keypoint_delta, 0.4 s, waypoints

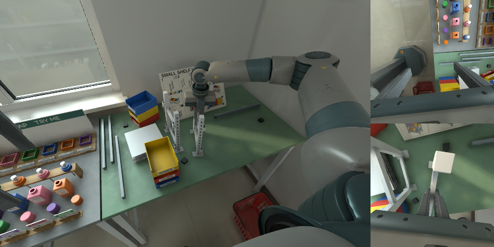R 63 543 556, 0 100 0, 100 0 6, 12. L -341 295 161, 0 100 0, -43 0 90, 128. Base. Head -26 45. Camera 703, 0 71 71, 100 0 0

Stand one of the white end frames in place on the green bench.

R500470500512501501489501499 L500500500
